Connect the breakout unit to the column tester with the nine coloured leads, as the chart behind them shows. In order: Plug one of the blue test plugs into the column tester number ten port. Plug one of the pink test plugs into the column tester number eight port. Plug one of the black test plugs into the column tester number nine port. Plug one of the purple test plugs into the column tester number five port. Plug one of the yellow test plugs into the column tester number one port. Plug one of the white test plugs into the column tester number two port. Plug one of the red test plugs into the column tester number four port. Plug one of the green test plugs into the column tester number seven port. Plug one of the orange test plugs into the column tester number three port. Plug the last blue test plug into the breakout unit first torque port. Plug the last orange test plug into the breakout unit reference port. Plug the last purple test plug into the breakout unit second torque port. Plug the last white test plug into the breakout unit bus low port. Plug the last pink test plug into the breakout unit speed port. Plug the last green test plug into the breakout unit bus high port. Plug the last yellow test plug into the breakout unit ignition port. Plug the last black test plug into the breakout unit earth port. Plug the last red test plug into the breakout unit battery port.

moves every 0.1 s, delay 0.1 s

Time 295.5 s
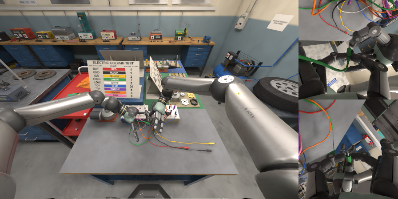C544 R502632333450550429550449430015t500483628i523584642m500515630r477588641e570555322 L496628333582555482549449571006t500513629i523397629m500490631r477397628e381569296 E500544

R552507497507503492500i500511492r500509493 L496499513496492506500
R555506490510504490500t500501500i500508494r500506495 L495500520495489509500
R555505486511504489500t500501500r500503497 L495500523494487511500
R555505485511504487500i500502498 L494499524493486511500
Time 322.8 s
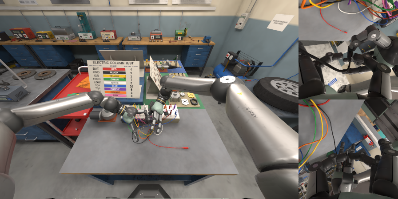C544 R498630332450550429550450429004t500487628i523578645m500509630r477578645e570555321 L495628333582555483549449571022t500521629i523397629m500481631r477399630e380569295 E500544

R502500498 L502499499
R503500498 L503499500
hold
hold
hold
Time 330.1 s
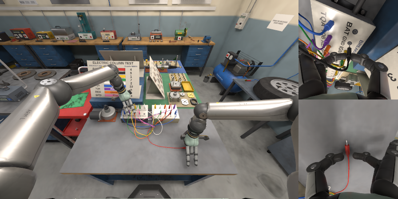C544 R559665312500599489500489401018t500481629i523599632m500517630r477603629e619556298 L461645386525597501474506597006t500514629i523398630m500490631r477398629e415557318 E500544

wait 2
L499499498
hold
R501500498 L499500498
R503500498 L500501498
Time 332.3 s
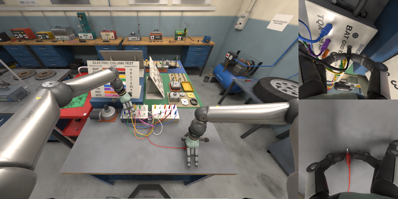C544 R562671312500599489500489401018t500482628i523599632m500517630r477603629e619559297 L461649385525597502474505597006t500514629i523398630m500490631r477397629e415559318 E500544

L499510498
L499511498
R499500500 L499500499500500500500
hold
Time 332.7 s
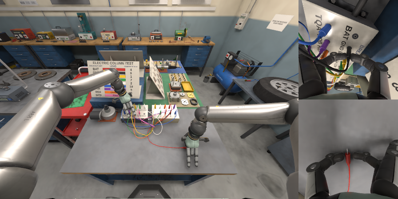C544 R562671313499599490500490401018t500482628i523599632m500517630r477603629e619559298 L461651386525597502474505597006t500513628i523398629m500490631r477396628e416560319 E500544

hold
Rt500498502
hold
Rt500497502
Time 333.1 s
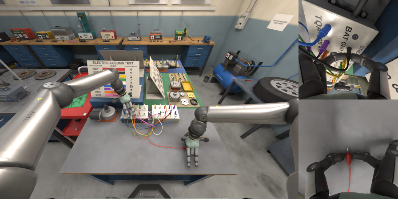C544 R562671312500599489500489401018t500482628i523599632m500517630r477603629e619559297 L461651385525597502475505597006t500513629i523398629m500490631r477396628e416560318 E500544

hold
L500501498
Rt500497502 L500506498
R500500499 L499510498
L499512498499500501500
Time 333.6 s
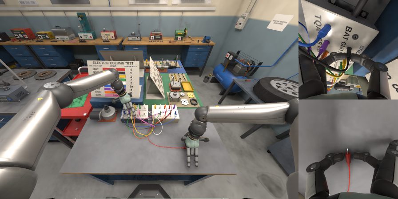C544 R562671312500599489500489401019t500481629i523599632m500517630r477603629e619559298 L461651386525597502474504597006t500513628i523397629m500490631r477396628e415560318 E500544

L499507498
L499501498
L499499498
Rt500498502
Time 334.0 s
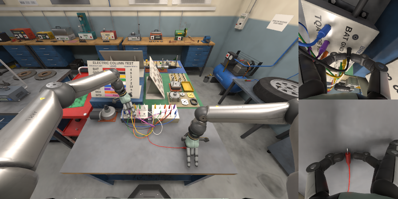C544 R562671312500599489500489401018t500481629i523599632m500517630r477603629e619559298 L461651386524597501475505597006t500513628i523397629m500490631r477396628e417560319 E500544

hold
hold
Rt500502501i500503497m500498501 Lt500501501i500499499m500504497r500501500
R500500499500501500500t500504500m500496500 Lt500505501m500492499
Rt500504500m500495500 Lt500509501m500488498
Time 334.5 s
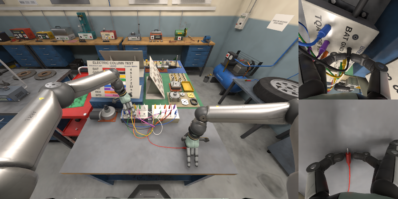C544 R562671312500599489500489401018t500482629i523599632m500517630r477603629e619559297 L461651385524597501474505597006t500514629i523397629m500490631r477397629e416560318 E500544

Rt500504500m500495500 Lt500509501i500499499m500487499r500499499
Rt500503500m500495500 L500498498t500505499m500494500r500498498
Rt500503500i500504496m500495500 L501497498t500501499m500500501r500498497
Rt500501499m500495498 L506496500r500497496
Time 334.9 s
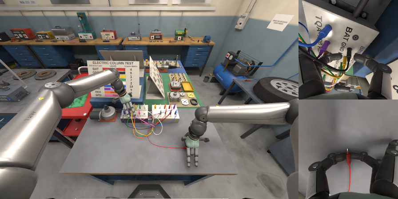C544 R562671312499599489499489401009t500486629i523598633m500512631r477603629e620559297 L461651385524597501475505597026t500522629i523398630m500478630r477399631e416560318 E500544

R500499499t500508494i500501499m500485490r500495504 L511495501501501499500t500499500r500497495
R500495499t500514490i500498501m500477482r500494505 L513487499501502499500r500496495
R500489499499500501500t500516489i500496503m500476481r500494505 L511477495502503498500m500501500r500496496
R499479499498499502500t500517489i500496503m500475481r500494505 L507465487503505496500r500497497
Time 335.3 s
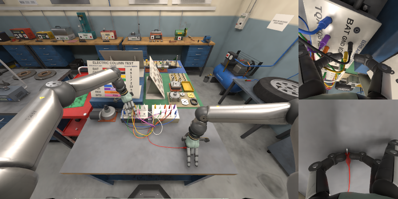C544 R562670312499599489499489401005t500487628i523596635m500509630r477599632e620559297 L465648386525597501476505597024t500521629i523398630m500480631r477400631e418558318 E500544

R499470499497499503500i500497502m500474481r500494505 L504456480504508493500r500498498
R495462500496498505500r500493505 L505460474505511491500
R490461501495497506500i500499500m500474480r500493504 L507471470506512490500
R482466505493497508500 L508480468506513490500
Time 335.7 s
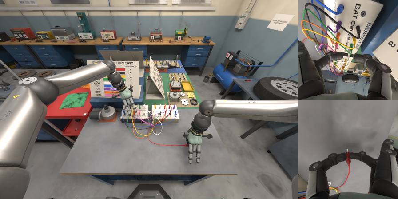C544 R561659312494599485502485401004t500488628i523588641m500510630r477592638e623553294 L468632379534594504488500599023t500521629i523398630m500481630r477401632e404553314 E500544

R474473509491496510500m500474479r500494503e487488512 L509485468506514489500r500498498
R468481511490496511500r500493504 L509488468506514489500
R465486511490496511500 L509488468506514489500
R464489510490496511500r500494503 L509488467506514489500
